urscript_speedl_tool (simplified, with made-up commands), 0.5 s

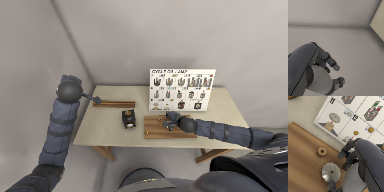R 156 674 320, -14 99 0, -8 -1 100, 33, tips 16 14 109, 16 80 110, 6 44 74, -10 40 66, -22 39 59. L -364 411 360, -69 71 8, -1 10 -99, 6, tips 15 -32 124, 15 -63 125, 6 -43 74, -10 -41 66, -22 -39 59. Camera 708, 0 78 63, 100 0 0

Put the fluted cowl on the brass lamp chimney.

right: speedl(in_tool([-0.006, 0.001, 0.051, 0.01, 0.00, 0.00]), a=5)
right: rq_move(167)
right: set_thumb([0.000, 0.000, 0.000])
right: set_index([0.000, 0.000, 0.000])
right: set_middle([0.000, 0.000, 0.000])
right: set_ring([0.000, 0.000, 0.000])
right: set_little([0.000, 0.000, 0.000])
left: speedl(in_tool([0.000, 0.000, 0.000, 0.00, 0.00, 0.00]), a=5)
left: rq_move(238)
left: set_thumb([0.000, 0.000, 0.000])
left: set_index([0.000, 0.000, 0.000])
left: set_middle([0.000, 0.000, 0.000])
left: set_ring([0.000, 0.000, 0.000])
left: set_little([0.000, 0.000, 0.000])
